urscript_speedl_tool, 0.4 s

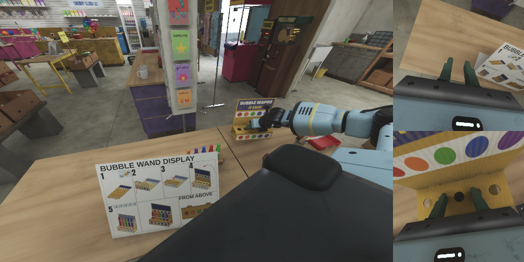R 336 495 604, -7 77 63, 100 0 10, 55. L -472 279 57, -19 79 58, 95 -1 31, 27. Base. Head -33 41. Camera 638, 0 66 75, 100 0 0

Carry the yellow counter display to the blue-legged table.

speedl(in_tool([-0.084, 0.009, 0.105, 0.00, 0.00, 0.00]), a=5) # right
rq_move(146) # right
speedl(in_tool([0.000, 0.000, 0.000, 0.00, 0.00, 0.00]), a=5) # left
rq_move(192) # left
set_base([0.000, 0.000, 0.000])
set_head([0.00, 0.00])
